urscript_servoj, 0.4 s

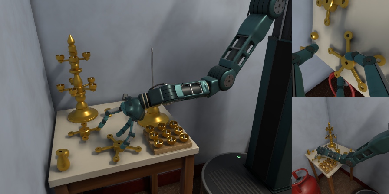R joints -12 33 62 -52 -28 -116, 743 78 779, 62 0 -79, -75 28 -59, 86, tips 0 -66 153, 18 11 153, -59 34 153. Torso joints 566. Base. Camera 826 812 1252, -24 -88 -41, -96 28 -3
servoj([-0.2064, 0.5689, 1.0826, -0.9055, -0.4946, -2.0282])
rq_move(106)
set_thumb([0.000, -0.066, 0.153])
set_index([0.018, 0.011, 0.153])
set_middle([-0.059, 0.034, 0.153])
set_torso([0.566])
set_base([0.000, 0.000, 0.0000])

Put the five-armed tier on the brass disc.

rq_move(122)
set_index([0.019, 0.010, 0.153])
set_middle([-0.047, 0.027, 0.153])
set_base([0.000, 0.000, -0.0001])
